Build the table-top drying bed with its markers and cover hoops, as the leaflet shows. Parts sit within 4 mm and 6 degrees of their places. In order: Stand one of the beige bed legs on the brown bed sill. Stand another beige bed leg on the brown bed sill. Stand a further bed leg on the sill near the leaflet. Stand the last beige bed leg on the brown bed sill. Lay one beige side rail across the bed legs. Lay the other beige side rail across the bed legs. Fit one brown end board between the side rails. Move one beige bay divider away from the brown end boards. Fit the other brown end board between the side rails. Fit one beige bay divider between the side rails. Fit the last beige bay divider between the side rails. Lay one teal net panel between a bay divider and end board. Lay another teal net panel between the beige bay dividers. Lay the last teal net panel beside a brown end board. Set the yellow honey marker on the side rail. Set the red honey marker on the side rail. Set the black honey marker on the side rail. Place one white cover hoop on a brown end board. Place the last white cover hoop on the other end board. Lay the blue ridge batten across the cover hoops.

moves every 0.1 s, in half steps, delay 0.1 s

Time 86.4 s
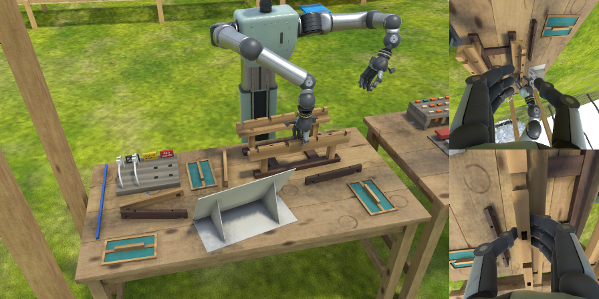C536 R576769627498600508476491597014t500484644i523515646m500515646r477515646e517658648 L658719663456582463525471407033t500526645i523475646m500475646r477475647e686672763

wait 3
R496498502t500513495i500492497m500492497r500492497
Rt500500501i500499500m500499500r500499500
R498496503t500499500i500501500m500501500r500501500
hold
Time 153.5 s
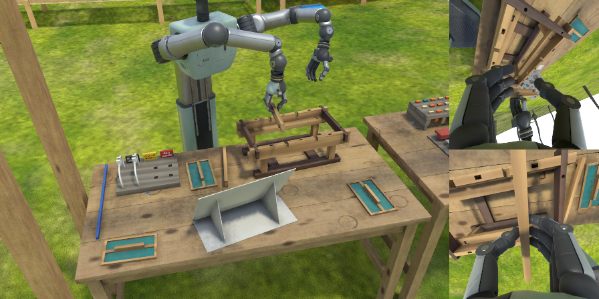C536 R548736650496600498402495482010t500486644i523514646m500513646r477513646e480635632 L603720695476582447561471427034t500527645i523475646m500476646r477475647e586671799

R512576511
R500558503501498498500
R496536502
hold
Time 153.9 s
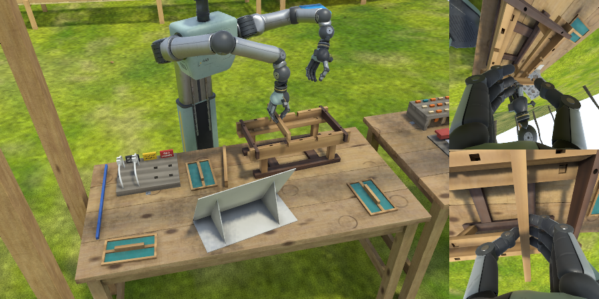C536 R551751653496600499403496476010t500486644i523514646m500513646r477513646e487645636 L603720695476582447561471427034t500527645i523475646m500476646r477475647e586671798

R496502502
hold
hold
Rt500526486
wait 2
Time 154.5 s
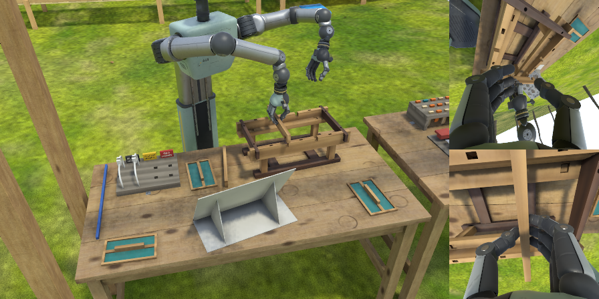C536 R551752653496600499403496476010t500486644i523514646m500513646r477513646e487647636 L603720695476582447561471427034t500527645i523475646m500476646r477475647e586671799

hold
hold
hold
R496496499
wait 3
R495508504500498500500
R493518507
R491522506500498500500
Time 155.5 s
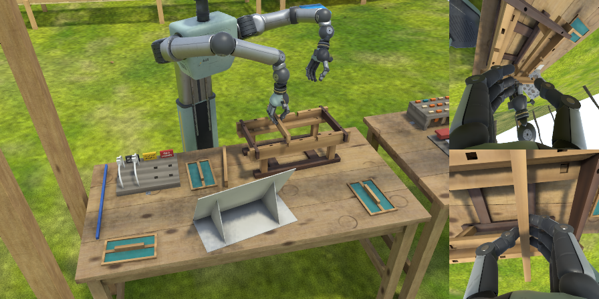C536 R550753653496600499403496476010t500486644i523514646m500513646r477513646e487647636 L603720695476582447561471427034t500527645i523475646m500476646r477475647e586671799

R493516503
R497510500
hold
R500500500
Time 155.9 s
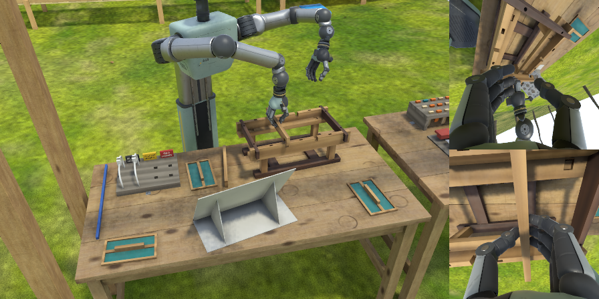C536 R550757654496600499403496475010t500486644i523514646m500513646r477513646e488650636 L603720695476582447561471427034t500527645i523475646m500476646r477475647e586671799

R499500502
R498502503
hold
R495500504
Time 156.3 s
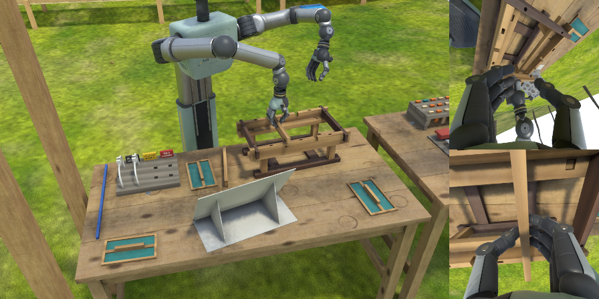C536 R550757654496600499403496475010t500486644i523514646m500513646r477513646e488650636 L603720695476582447561471427034t500527645i523475646m500476646r477475647e586671799

R493500503
R493500500
R495500497
R497502498
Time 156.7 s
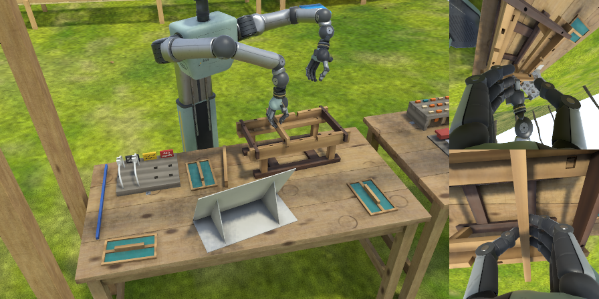C536 R550758654496600499403496475010t500486644i523514646m500513646r477513646e488650636 L603720695476582447561471427034t500527645i523475646m500476646r477475647e586671799

R500504500
Rt500525487i500483492m500484492
hold
hold
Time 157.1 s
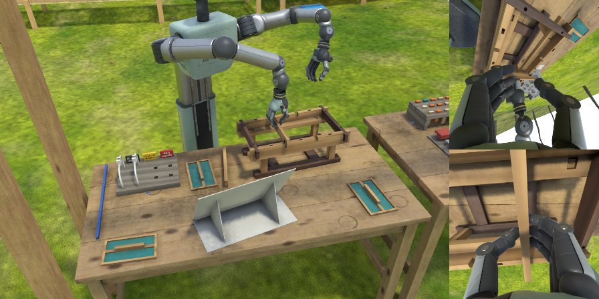C536 R550759654496600499403496475010t500486644i523514646m500513646r477513646e489651636 L603720695476582447561471427034t500527645i523475646m500476646r477475647e586671799

hold
hold
R497504500t500526486r500481491
R497510500
R497514500e506522502
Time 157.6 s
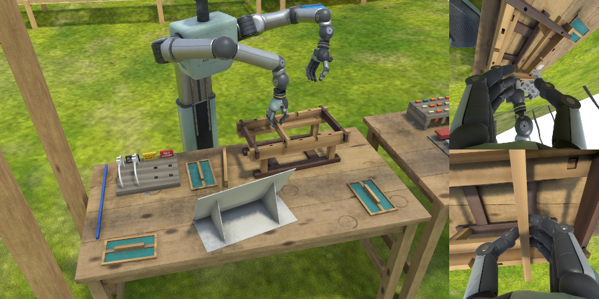C536 R550759654496600499403496475010t500486644i523513646m500513646r477513646e489651636 L603720695476582447561471427034t500527645i523475646m500476646r477475647e586671799

R499512502e508526503
R500508503e506522502
Re504518501
R496500502
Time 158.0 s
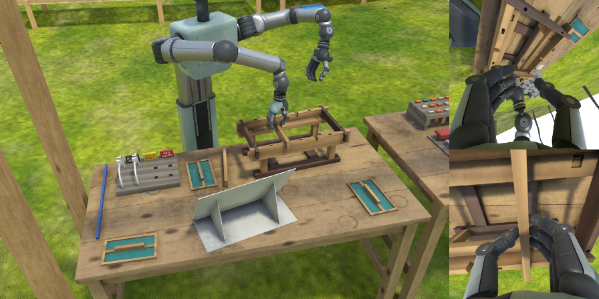C536 R551762654496600499403496475010t500486644i523514646m500513646r477512646e489655635 L603720695476582447561471427034t500527645i523475646m500476646r477475647e586671799

R493500503
R490500500
R490500500
R492500497
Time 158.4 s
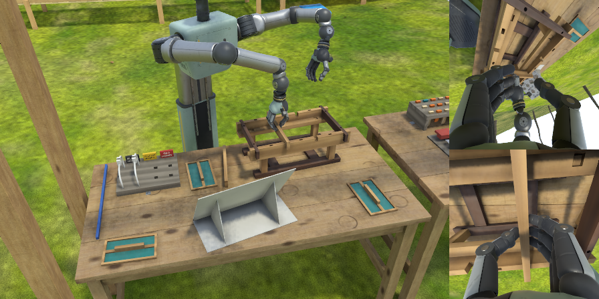C536 R550763654496600499403496475010t500486644i523513646m500513646r477513646e489657634 L603720695476582447561471427034t500527645i523475646m500476646r477475647e586671799

hold
R497500498
R500500497
R502500501
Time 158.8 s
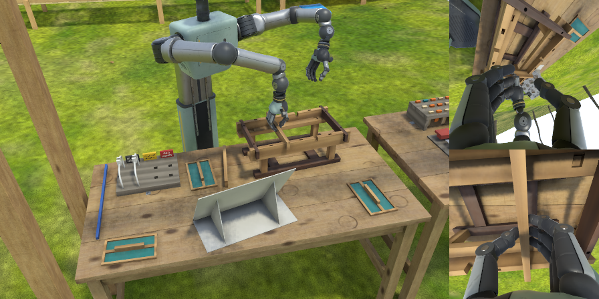C536 R550763654496600499403496475010t500486644i523513646m500513646r477512646e489657634 L603720695476582447561471427034t500527645i523475646m500476646r477475647e586671799

R503498502
R500498503
R498498503
R495500504
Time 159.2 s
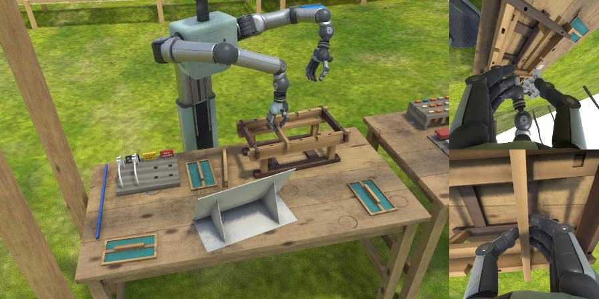C536 R550763654496600499403496475010t500486644i523513646m500513646r477513646e489657635 L602720695476582447561471427034t500527645i523475646m500476646r477475647e586671799

R492500501
R491498499
R492498497
R496500499
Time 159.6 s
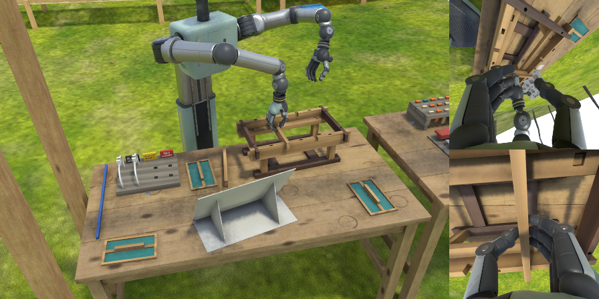C536 R550764654496600499403496475010t500485644i523513646m500513646r477512646e489657634 L603720695476582447561471427034t500527645i523475646m500476646r477475647e586671799

R498502499
hold
R499500502
hold
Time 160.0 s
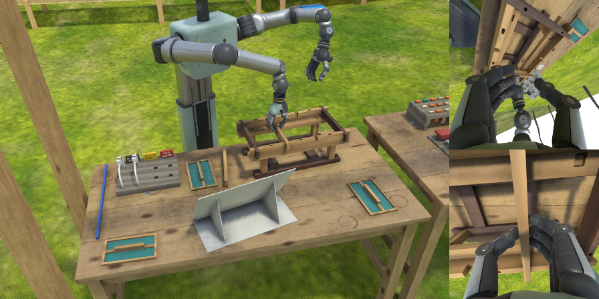C536 R550764654496600499403496475010t500486644i523513646m500513646r477512646e489658634 L603720695476582447561471427034t500527645i523475646m500476646r477475647e586671799

hold
hold
R496506499
R496514499
R497514500
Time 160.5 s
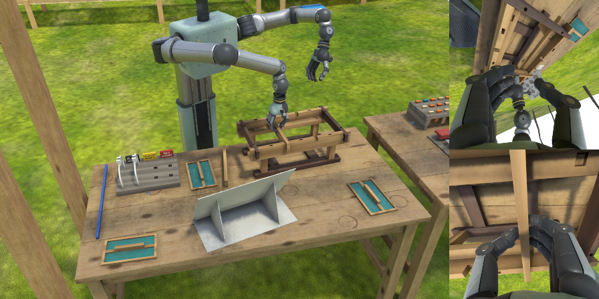C536 R550765654496600499403496475010t500486644i523513646m500513646r477512646e489658635 L603720695476582447561471427034t500527645i523475646m500476646r477475647e586671799

R497510500t500526487i500483492
R496506502
hold
hold
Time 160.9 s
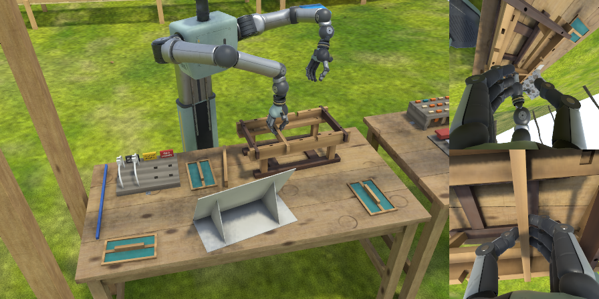C536 R550768654496600499403496475010t500485644i523513646m500513646r477512646e490660635 L603720695476582447561471427034t500527645i523475646m500476646r477475647e586671799

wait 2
Rt500514495i500491497m500492497r500490497
Rt500501500i500499500m500499500r500499500
Rt500499500i500501500m500501500r500501500
hold
Rt500500499i500501499m500501499r500501499
R497498500t500499499
